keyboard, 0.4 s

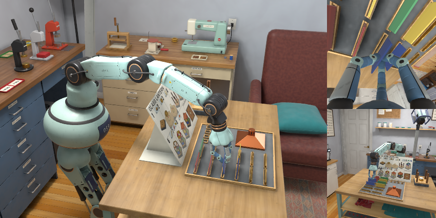R 250 854 1142, 22 97 -6, 94 -23 -25, 1, tips 0 -11 146, 6 4 146, -6 4 146. Base. Camera 1780, 0 48 88, 100 0 0

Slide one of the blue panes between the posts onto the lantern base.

> a6 r40 w33 j1 x1
